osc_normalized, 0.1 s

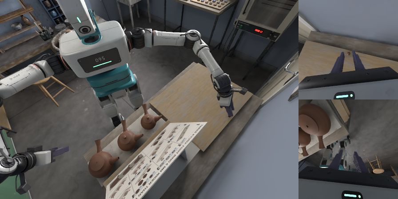R 450 -327 197, -41 13 -90, -30 -96 0, 45. L 573 610 76, 37 34 -87, 67 -74 0, 33. Base. Camera 766 72 836, -53 13 -84, 37 93 -9

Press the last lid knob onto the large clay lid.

[0.000, 0.000, 0.000, 0.000, 0.000, 0.000, 0.30, 0.008, 0.014, -0.051, 0.001, -0.007, 0.001, 0.49, 0.000, 0.000, 0.000]
